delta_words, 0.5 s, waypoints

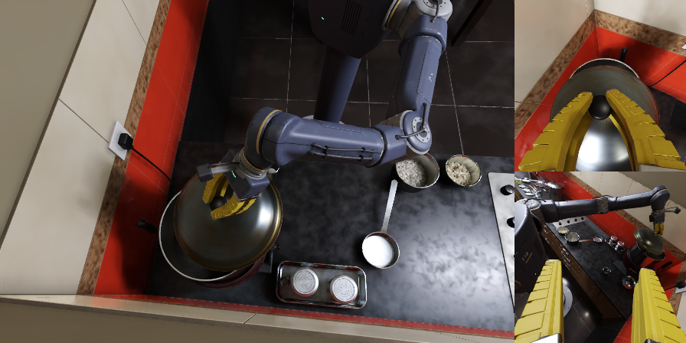R -80 509 834, 47 49 -73, -78 -17 -61, 110. L -137 655 182, -57 76 -31, -48 0 88, 18. Camera 1157, -6 93 37, 100 7 0

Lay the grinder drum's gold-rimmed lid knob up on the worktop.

R right 0 tipaway 0 L right 181 down 2 away 76 cw 4 tipleft 1 close 18
